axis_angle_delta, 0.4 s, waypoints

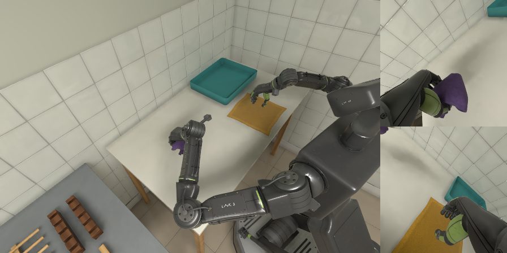R 472 -171 952, 0 0 -100, 96 30 -1, 38, tips 15 20 125, 21 73 125, 4 73 125, -12 74 122, -28 76 109. L 517 306 938, 1 0 -100, -98 -20 -1, 26, tips 15 -25 124, 21 -65 125, 4 -66 125, -12 -60 122, -28 -62 110. Base. Camera -11 583 1722, 56 -35 -75, -59 -81 -6

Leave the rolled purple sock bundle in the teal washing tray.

right position: 0.0 0.0 0.0; gripper: 3.8; thumb: 0.0 0.0 0.0; index: 0.0 0.0 0.1; middle: 0.0 0.0 0.0; ring: -0.1 0.0 0.0; little: 0.0 0.0 0.0
left position: 0.0 0.0 0.0; gripper: 2.5; thumb: 0.0 -0.2 -0.1; index: 0.0 0.1 -0.1; middle: 0.0 -0.1 0.0; ring: 0.0 0.0 0.0; little: 0.0 0.0 0.0
base: 1.0 -0.4 -1.4
